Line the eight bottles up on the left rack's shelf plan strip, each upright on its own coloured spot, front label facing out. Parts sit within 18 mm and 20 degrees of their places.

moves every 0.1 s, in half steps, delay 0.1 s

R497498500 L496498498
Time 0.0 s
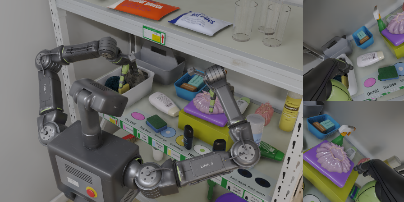C535 R565704529500600500552500585096t515488623i521606624m504606625r487607622l472604602e574695446 L475694559500600499447499415096t515512623i521394624m504394625r487393622l472396602e391670558

R493508501503500503500 L486502493500496497500
R486526502508498509500 L469506485499488493500
R477540501517498517500 L448510476500482487500
R466546500522498523500 L434514470498476483500
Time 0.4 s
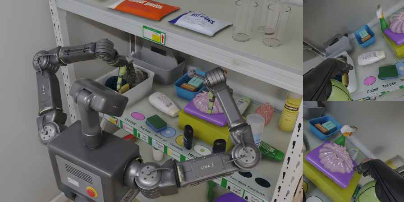C535 R563708529495600504551499586096t515488623i521606624m504606625r487607622l472604602e575697444 L471695557504600499452501412096t515512623i521394624m504394625r487393622l472396602e388671558

R455542497528498529500 L434516470500476482500
R445534494530500535500 L444514475500480484500
R441528496528500539500 L463510482499486490500
R438526495525500542500 L485504492499494496500
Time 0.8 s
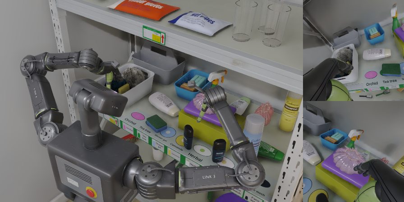C535 R550717529470592526552493585096t515488623i521606624m504606625r487607622l472604602e577709431 L458698551517599501468506406096t515512623i521394624m504394625r487393622l472396602e374675556

R442524497520500541500
R448520498514500538500
R453514498512500532500 L499498498
R461510497509500526500
